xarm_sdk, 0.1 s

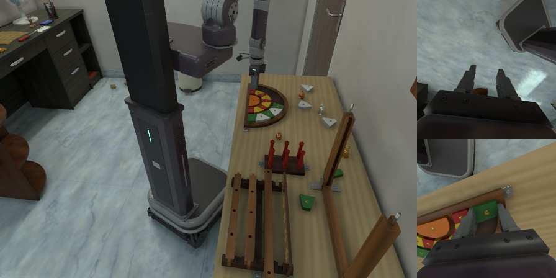R 369 -182 31, 0 0 -100, 95 32 0, 49. L 151 384 151, 0 0 -100, -76 -65 0, 47. Base. Camera -761 -763 745, 60 48 -65, 59 -80 -4
right.set_servo_cartesian([368.8, -181.7, 31.2, -179.9, 0.1, 108.4])
right.set_gripper_position(444)
left.set_servo_cartesian([151.0, 383.6, 151.4, 179.9, 0.0, -49.8])
left.set_gripper_position(422)
base.move(0.0, 0.0, 0.0)

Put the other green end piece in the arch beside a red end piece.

right.set_servo_cartesian([368.2, -181.1, 30.5, -180.3, -0.1, 108.4])
right.set_gripper_position(579)
left.set_servo_cartesian([150.9, 383.9, 151.3, 179.9, 0.0, -49.8])
base.move(-0.2, -0.1, 0.0)
